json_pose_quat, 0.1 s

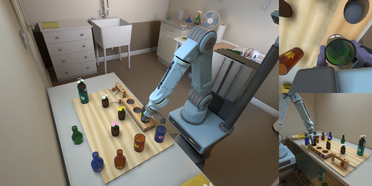R 421 -78 92, 22 -28 -93, -79 -62 1, 57. Base. Camera 790 405 762, -44 -65 -62, -85 52 6
{"arm": {"position": [0.421, -0.078, 0.092], "rotation": [0.081, 0.885, -0.430, 0.161], "gripper": 0.057}, "base": [0.000, 0.000, 0.000]}

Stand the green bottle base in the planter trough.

{"arm": {"position": [0.420, -0.078, 0.093], "gripper": 0.052}}
